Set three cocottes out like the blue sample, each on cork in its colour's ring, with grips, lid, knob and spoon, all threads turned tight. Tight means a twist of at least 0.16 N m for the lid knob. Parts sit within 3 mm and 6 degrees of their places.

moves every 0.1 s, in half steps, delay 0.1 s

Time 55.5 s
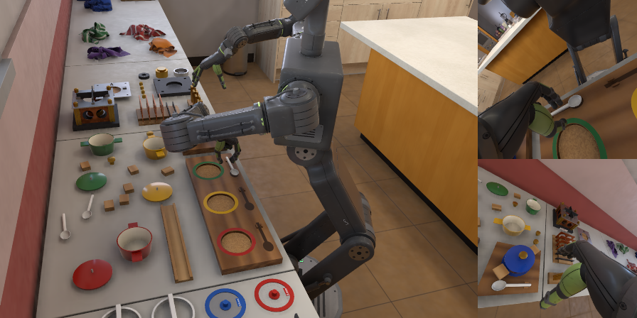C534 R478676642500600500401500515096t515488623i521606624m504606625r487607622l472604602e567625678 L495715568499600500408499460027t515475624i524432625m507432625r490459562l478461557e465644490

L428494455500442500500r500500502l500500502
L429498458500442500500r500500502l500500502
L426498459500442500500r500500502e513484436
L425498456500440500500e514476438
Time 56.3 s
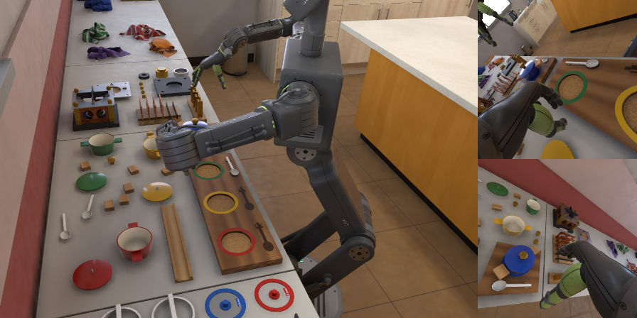C534 R477676642500600500401500515096t515488623i521606624m504606625r487607622l472604602e567624678 L460714548500600499479499402027t515474624i524432625m507432625r490459566l478461560e471635457

L427500457500440500500e510476474
L429498458500442500500e510484478
L425496456499440502500e507484484
L425498456499440502500
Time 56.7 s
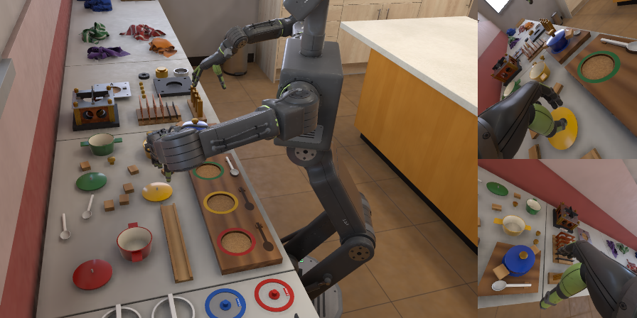C534 R477676642500600500401500515096t515488623i521606624m504606625r487607622l472604602e567624678 L444714539500600499524499403027t515474624i524432625m507432625r490459566l478461560e473631452

L427500457500440500500
L427498457500440500500
L427498457500440500500
L425498456500440500500
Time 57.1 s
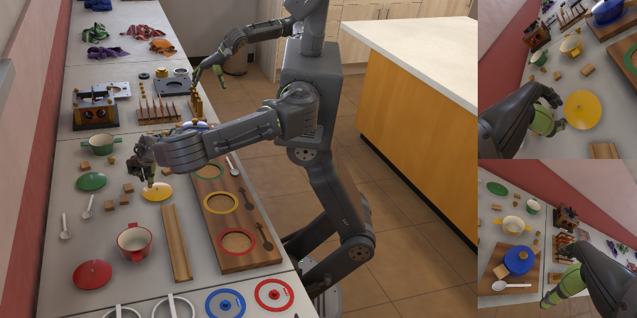C534 R477676642500600500401500515096t515488623i521606624m504606625r487607622l472604602e567624678 L427714529501600499564498423027t515474624i524432625m507432625r490459566l478461560e474633450

L427498457500440500500
L427498457499440502500e489510519
L427498457497440501500
L427498457500442500500
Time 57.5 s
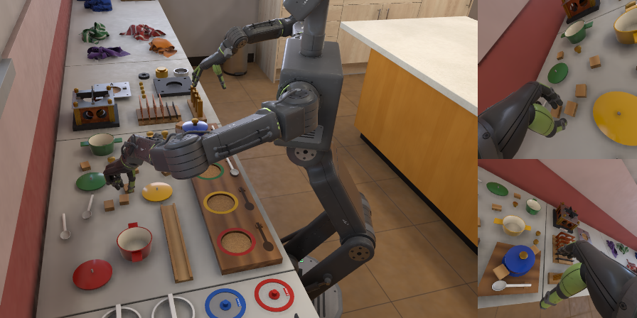C534 R477676642500600500401500515096t515488623i521606624m504606625r487607622l472604602e567625678 L413714521502600499589498454027t515474624i524432625m507432625r490459566l478461560e474635452

L430500460500442500500
L434502462499446502500
L448506468499456502500
L464508478500468500500
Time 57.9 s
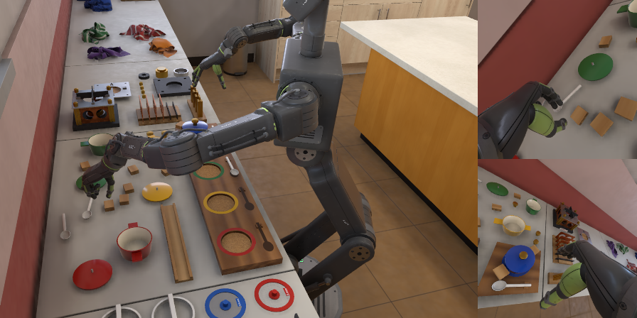C534 R477676642500600500401500515096t515488623i521606624m504606625r487607622l472604602e567625678 L395714511502600500600498500027t515474624i524432625m507432625r490459566l478461560e470639461

L483506488500484500500
hold
hold
hold
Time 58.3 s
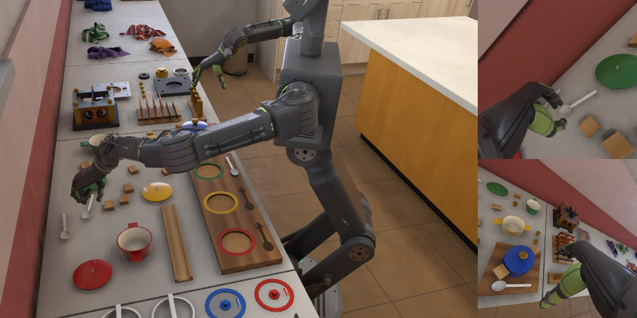C534 R477676642500600500401500515096t515488623i521606624m504606625r487607622l472604602e568625678 L392716509503600500599497511027t515474624i524432625m507432625r490459566l478461560e469640463

L501498498
hold
hold
hold
L494508508
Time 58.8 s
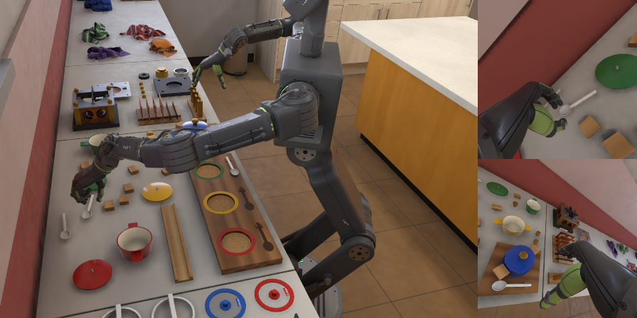C534 R477676642500600500401500515096t515488623i521606624m504606625r487607622l472604602e567625678 L392716509502600500599498510027t515474624i524432625m507432625r490459566l478461560e469640463

L486520518
L480530526
L477534527
L481536524499502502500e493524556
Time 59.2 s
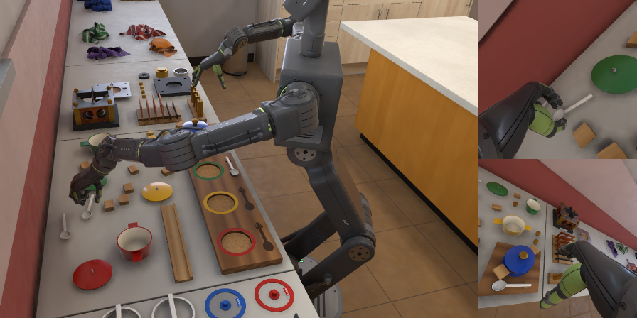C534 R477676642500600500401500515096t515488623i521606624m504606625r487607622l472604602e567625678 L388721514503600500599497510027t515474624i524432625m507432625r490459566l478461560e468643469

L487538514e499522546
L493532506
L500524500
hold
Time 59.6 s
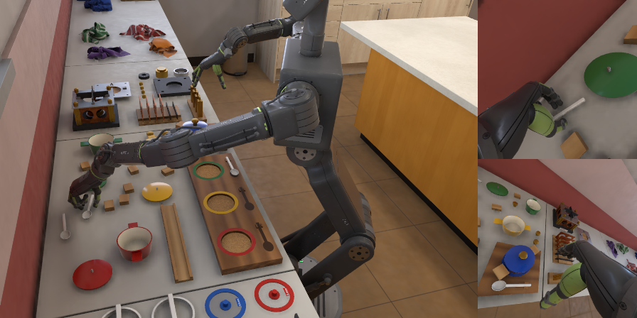C534 R477676642500600500401500515096t515488623i521606624m504606625r487607622l472604602e567624678 L385729517502600500600498509026t515474624i523433625m507432625r490459566l478461560e467649480

L503504497m499500500
Li500498500
hold
L505504498t500496500i500503500m500504500
Li500502501
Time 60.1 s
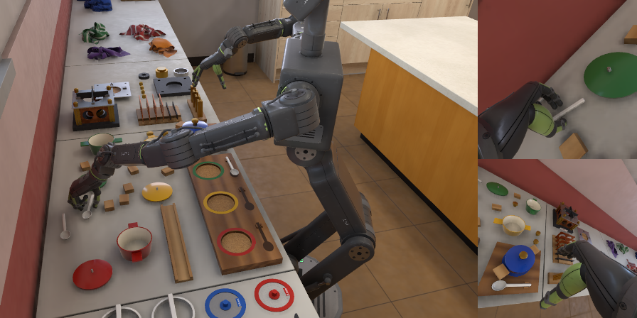C534 R477676642500600500401500515096t515488623i521606624m504606625r487607622l472604602e567625678 L385729517501600500600499509025t515474624i523434625m506433625r490459566l478461560e467649480

Lt500495500i500503500m500504500
Lt500496500i500504500m500505500
L505504498501500498500t500496500i500505500
Lt500496500m500505500
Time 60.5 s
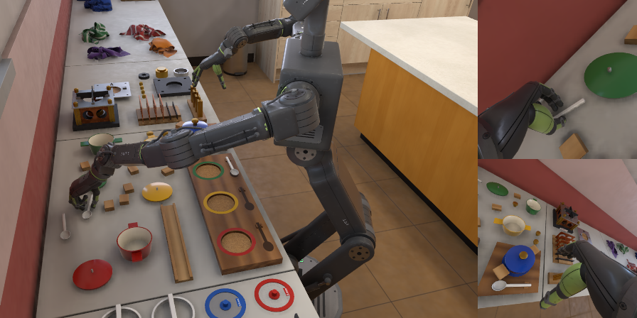C534 R477676642500600500401500515096t515488623i521606624m504606625r487607622l472604602e567625678 L384729517501600500600499510015t515468624i523437625m506439625r490459566l478461560e467649480

Lt500496500i500505500m500505500
Lt500496500i500505500m500505500
Lt500496500i500506500m500505500
Lt500501500i500506500m500500499
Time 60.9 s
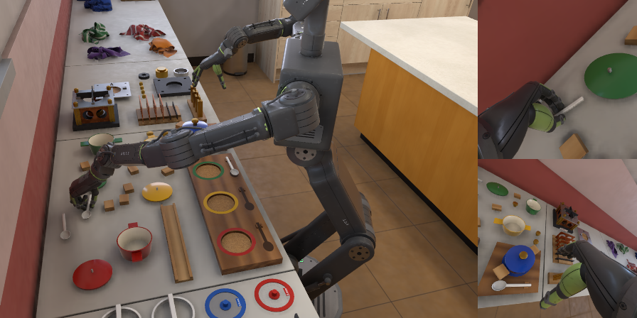C534 R477676642500600500401500515096t515488623i521606624m504606625r487607622l472604602e567625678 L384729517501600500600499510007t515465625i524442626m506444626r490459566l478461560e467649480

Li500506500
Lt500496499i500502499m500502499
Lt500490497i499503498m500505499r500500499l501500498
Lt501487497i499503498m500505499r500500497l501500497
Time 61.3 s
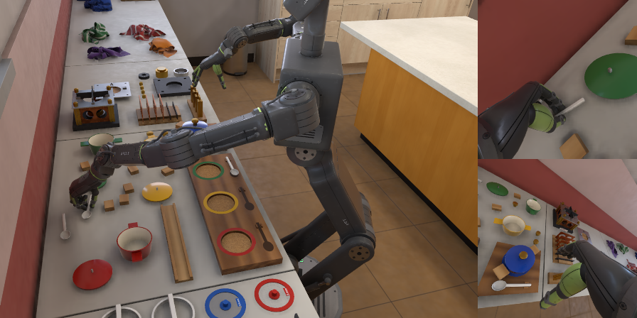C534 R477676642500600500401500515096t515488623i521606624m504606625r487607622l472604602e567625678 L384729517501600500600499510006t515465625i524444626m506445625r490459566l479461559e467649480

Lt501489497
Lt501490497m500505498r500500497l501500497
L505502498i499505498r500500497
L505488498l500500498
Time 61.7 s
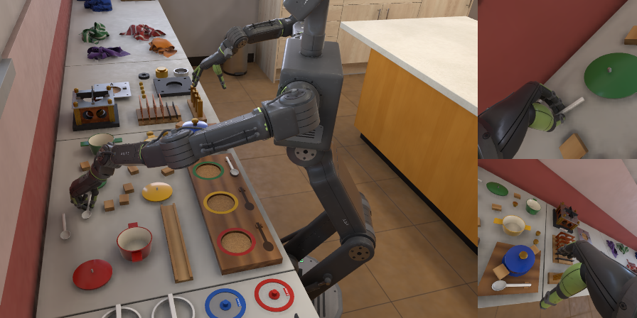C534 R477676642500600500401500515096t515488623i521606624m504606625r487607622l472604602e567625678 L385729517502600500600498510005t515464624i524444625m507445625r490459562l479461556e467649480

L511470496r500500497l500500498
L526448490500498500500
L550440481500496500500i499504499r500499497l500499498
L577452470500494500500e516458415
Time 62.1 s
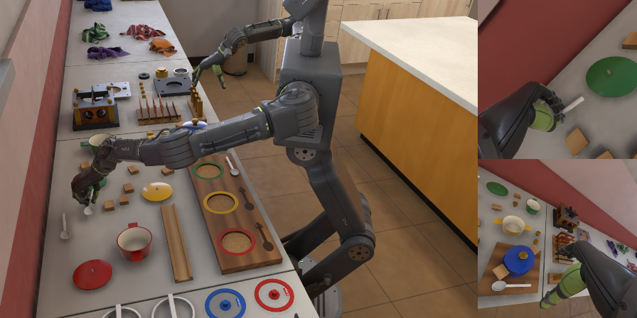C534 R477676642500600500401500515096t515488623i521606624m504606625r487607622l472604602e567625678 L388722516502600500599498510005t515464624i524444625m507445625r490460559l479461554e467645474

L596470466500494500500e525468415
L603484465500492500500m499506497r499499498l500499499e530480422
L603490465500492500500e533488429
L604496463501492498500e538496434
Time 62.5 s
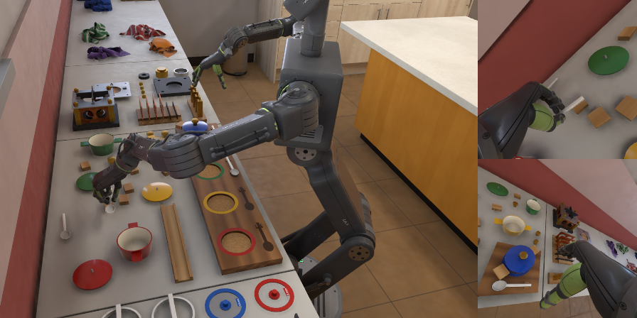C534 R478676642500600500401500515096t515488623i521606624m504606625r487607622l472604602e568624678 L411716508501600500599499516005t516464624i524444626m507445625r490458556l478459552e474637452

L604496463501492498500r500499499l500499499e541498437
L606496464500492500500e540496443
L605498466500492500500
L600498466500494500500
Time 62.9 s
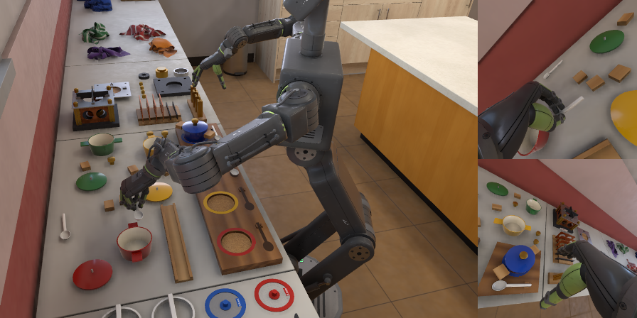C534 R477676642500600500401500515096t515488623i521606624m504606625r487607622l472604602e567624678 L431715502500600500598500521005t516464624i524444626m506445625r490457556l478458551e481637442

L595498468501494498500
L575496474501494498500
L555496480e522496481
L528498491498498499500
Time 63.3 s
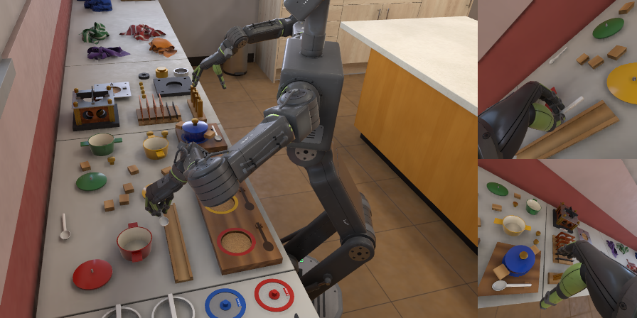C534 R477676642500600500401500515096t515488623i521606624m504606625r487607622l472604602e567625678 L450715495500600501597500526005t516464624i524444626m506445625r490457556l478458551e491637432

hold
L502500501500500500500
L501498498
hold
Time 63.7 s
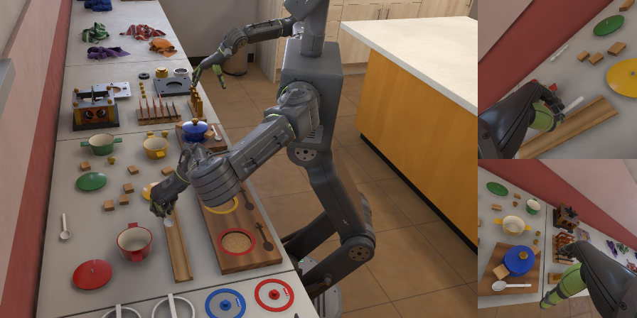C534 R477676642500600500401500515096t515488623i521606624m504606625r487607622l472604602e567625678 L451715495500600500596500526005t516464624i524444626m506445625r490457556l478458551e491637431

hold
B494497500
B485492500
B474487501
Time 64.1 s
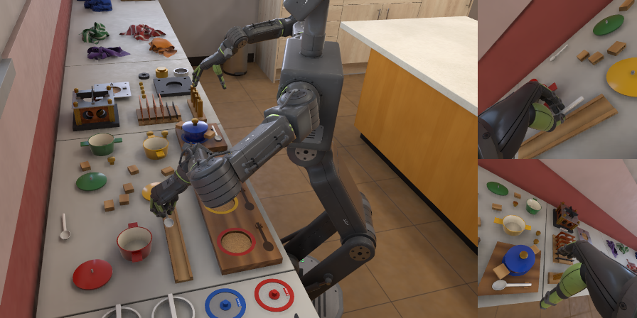C534 R479676642501600500401501515096t515488623i521606624m504606625r487607622l472604602e570625679 L453715495501600501596499526005t516464624i524444626m506445625r490457556l478458551e494637432

B464483501
B454479500
B448475500
B445473501
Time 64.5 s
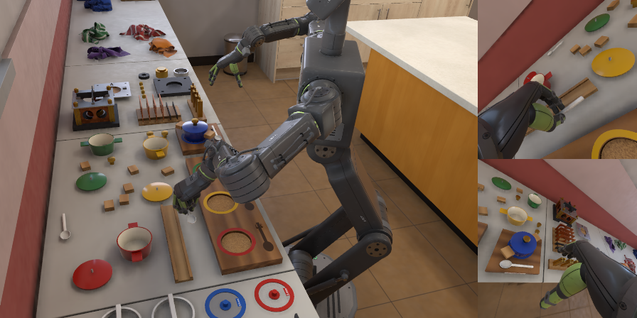C534 R501675648500600500401500515096t515488623i521606624m504606625r487607622l472604602e591624685 L475715501500600500596500527005t516464624i524444626m506445625r490457556l478458551e515637438

B443473501
B443473501
B446474501
B449475501
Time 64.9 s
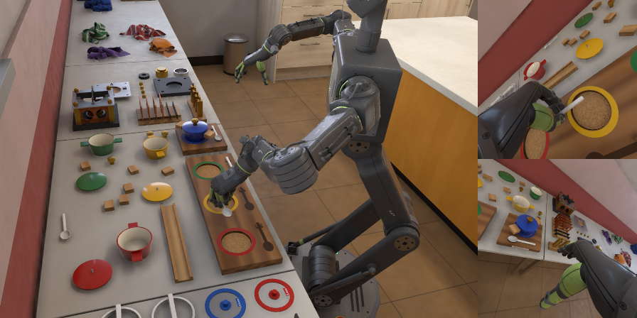C534 R526676656500600500401500515096t515488623i521606624m504606625r487607622l472604602e616625693 L501715509500600500596500527005t516464624i524444626m506445625r490457556l478458551e541637446

B455478501
B463482500
Lt501491498m499507497 B474487500
B484493500
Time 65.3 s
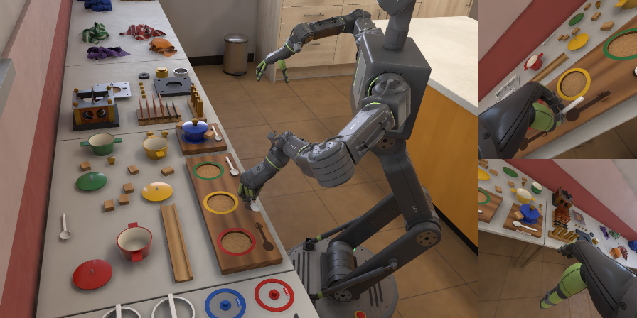C534 R544675662500600500401500515096t515488623i521606624m504606625r487607622l472604602e631625698 L518714515500600500596500527005t516464624i524444626m506445625r490457556l478458551e556637451

hold
hold
hold
hold
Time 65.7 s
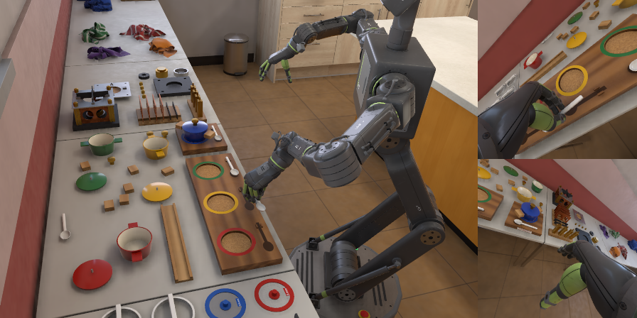C534 R545676662500600500401500515096t515488623i521606624m504606625r487607622l472604602e634625699 L519715514500600500596500527005t516465625i524444626m506446625r490457556l478458551e560637452

hold
hold
hold
hold
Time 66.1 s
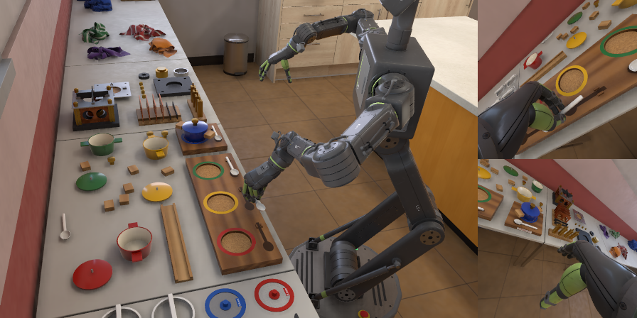C534 R546676662500600500401500515096t515488623i521606624m504606625r487607622l472604602e635625699 L520715515500600500596500527005t516465625i524444626m506446625r490457556l478458551e560637452

hold
Lt499490497i500503499m500504498
L499500502500502500500
L491506509498508499500
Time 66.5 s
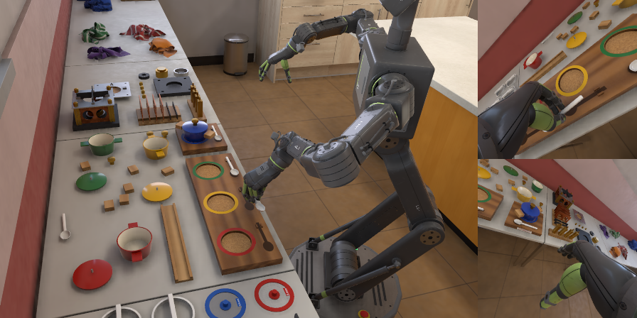C534 R545676662500600500401500515096t515488623i521606624m504606625r487607622l472604602e635625699 L520715515500600500596500526005t516465625i524444626m506446625r490457556l478458551e560637452

L484514517496512500500
L482524521494514499500
L484526517496512498500
L491524509498508499500
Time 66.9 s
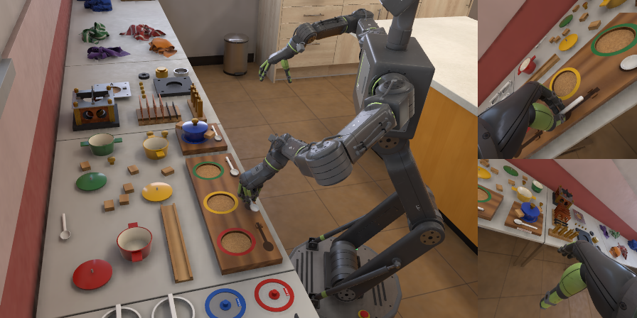C534 R545676662500600500401500515096t515488623i521606624m504606625r487607622l472604602e635625699 L516719519501600497598500518005t515465625i524444626m506446625r490457556l478458551e557639455

L499518502
L503508499
hold
hold
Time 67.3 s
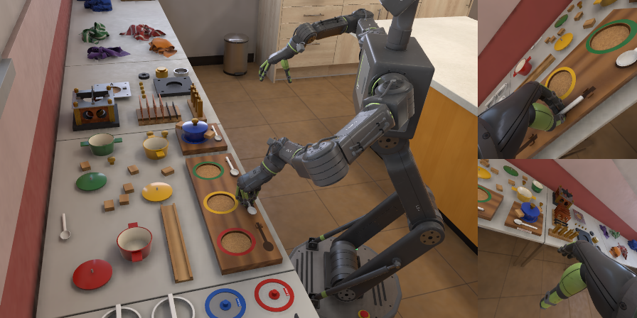C534 R545676662500600500401500515096t515488623i521606624m504606625r487607622l472604602e635625699 L515722519501600496599500516005t515465625i524444626m506446625r490457556l478458551e556641457

hold
hold
hold
hold
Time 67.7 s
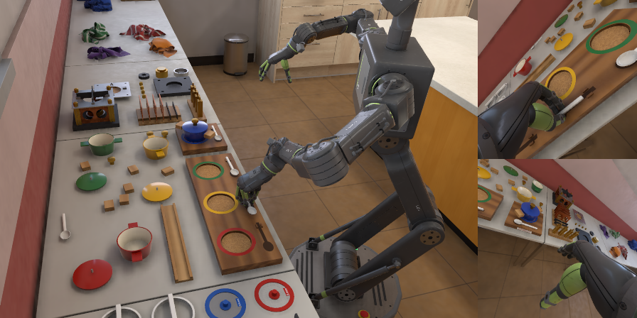C534 R545676662500600500401500515096t515488623i521606624m504606625r487607622l472604602e635625699 L515722519501600496599499516005t515465625i524444626m506446625r490457556l478458551e556641457

hold
L501500498500496500500
L500500500
L500500504
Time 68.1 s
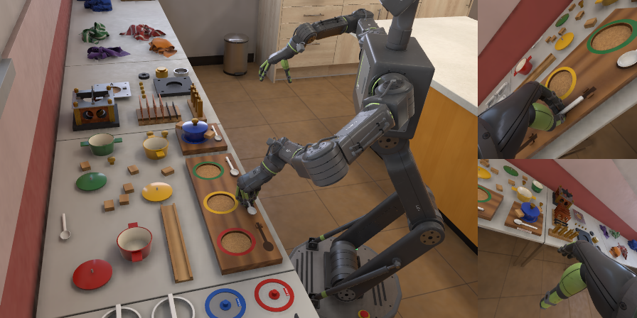C534 R545676662500600500401500515096t515488623i521606624m504606625r487607622l472604602e635625699 L515722519501600496598499518005t515465625i524444626m506446625r490457556l478458551e556641457

L499498508
L498498510
L498498510
L500498509
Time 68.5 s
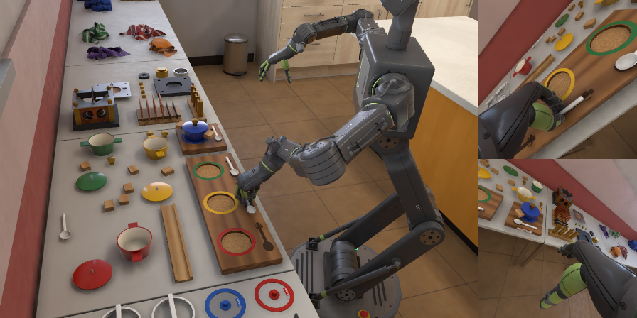C534 R545676662500600500401500515096t515488623i521606624m504606625r487607622l472604602e635625699 L514722521501600496598499518005t515465625i524444626m506445625r490457556l478458551e554642458

L500500509
L499500508
L499498508
L498498510
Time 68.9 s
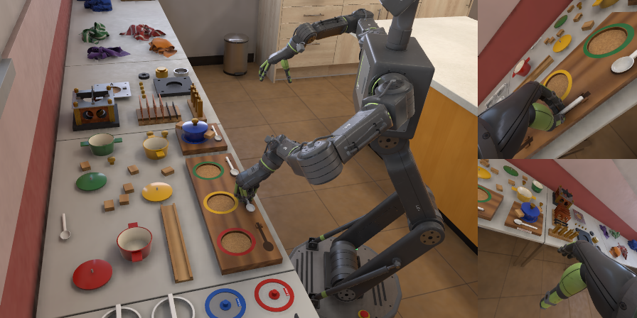C534 R545676662500600500401500515096t515488623i521606624m504606625r487607622l472604602e635625699 L514722523501600496598499518005t515465625i524444626m506445625r490457556l478458551e553642461

L498498510
L499500508e491498511
L500500509
L500500509505500502500
